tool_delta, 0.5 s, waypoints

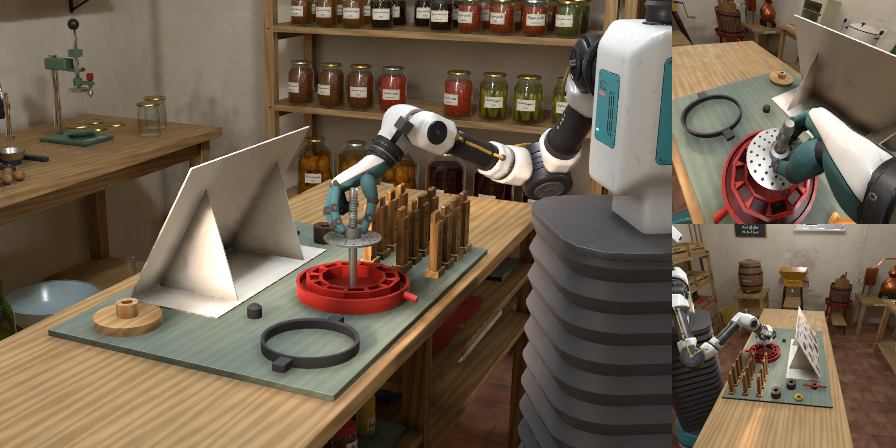R 32 495 1617, 2 90 -43, -100 -2 -8, 24, tips 16 28 124, 24 67 125, 6 66 125, -10 43 56, -22 42 51. Base. Camera 639, 0 29 96, 100 0 0

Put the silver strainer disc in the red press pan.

R465499576500500500485t502513496i499493498m500495498r500500500l501500500 B500500500
